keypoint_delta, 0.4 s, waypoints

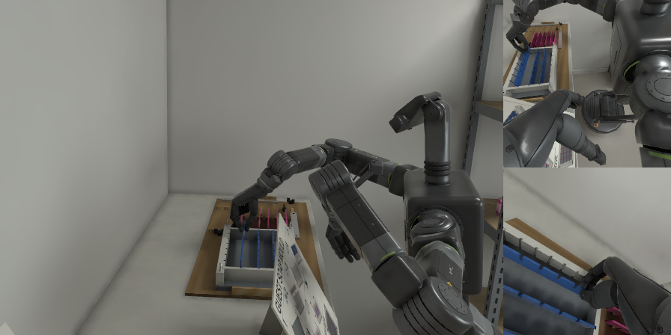R -4 571 1459, -2 100 -5, -100 -2 7, 0, tips 15 39 125, 24 53 126, 6 54 125, -10 43 56, -22 42 51. L 272 458 1024, 55 81 -18, 13 -30 -95, 96, tips 15 12 123, 21 -106 124, 4 -106 125, -13 -107 122, -28 -104 102. Base. Camera 659, 1 25 97, 100 -4 0

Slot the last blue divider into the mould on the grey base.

R500522499500500500500500500t502514495i498492497m500494497r501500500l500500500 L500500500500500500501500500 B500500500
